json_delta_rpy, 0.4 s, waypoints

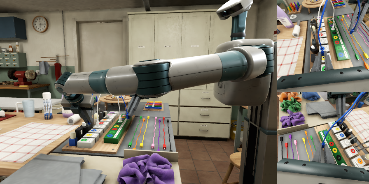R 590 56 120, 30 58 -75, 88 -47 -1, 12. L 763 181 120, 1 -66 -75, -100 -3 1, 12. Base. Camera 405 964 387, 14 -98 -16, -99 -15 0

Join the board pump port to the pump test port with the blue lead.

{"right": {"position": {"x": 61.0, "y": 91.5, "z": -15.8}, "rotation": {"roll": 7.7, "pitch": -4.7, "yaw": -6.0}, "grip": 0.00}, "left": {"position": {"x": 5.2, "y": -53.2, "z": -17.3}, "rotation": {"roll": -8.8, "pitch": -0.7, "yaw": 0.0}, "grip": 0.00}}
